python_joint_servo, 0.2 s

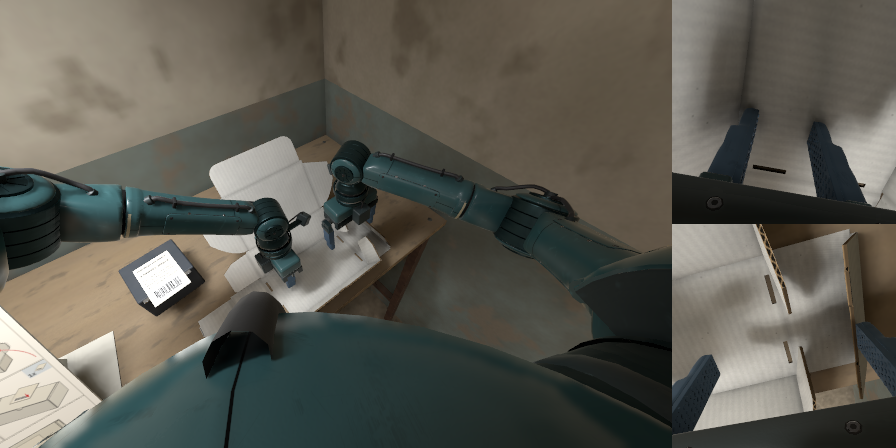R joints 51 30 -64 90 54 -95 27, 474 -151 76, 2 -4 -100, 40 -91 5, 109. L joints 81 9 -121 82 84 -57 11, 429 22 15, 1 0 -100, -91 -40 -1, 40. Torso joints 469. Base. Camera 99 -18 591, 61 -16 -78, -25 -97 0
right.servo_j([0.888, 0.518, -1.116, 1.570, 0.949, -1.653, 0.477])
right.gripper.move(0.109)
left.servo_j([1.414, 0.160, -2.107, 1.429, 1.473, -0.995, 0.188])
left.gripper.move(0.040)
torso.move(0.469)
base.move(0.000, 0.000, 0.000)

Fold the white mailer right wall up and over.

right.servo_j([0.853, 0.480, -1.142, 1.543, 0.912, -1.607, 0.483])
right.gripper.move(0.110)
left.servo_j([1.397, 0.151, -2.122, 1.415, 1.456, -0.984, 0.198])
left.gripper.move(0.041)
torso.move(0.468)
